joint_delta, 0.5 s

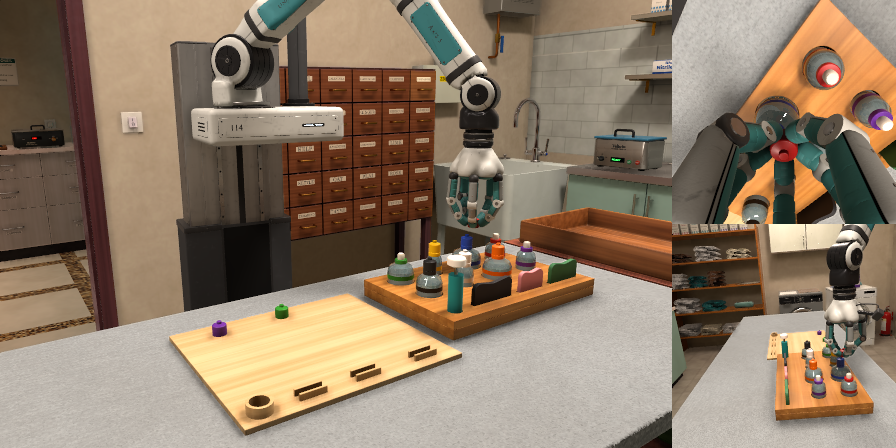R joints -40 45 98 -1 37 50, 483 357 131, 0 -1 -100, 99 -16 0, 19, tips 0 -16 146, 15 -5 146, 10 14 146, -11 15 146, -17 -6 146. Torso joints 857. Base. Camera 1358 -375 382, -88 42 -23, 43 90 -1

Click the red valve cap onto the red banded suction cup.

R451555408505535545485t500508496i489503494m493490494r507490494l512504494 B500500500
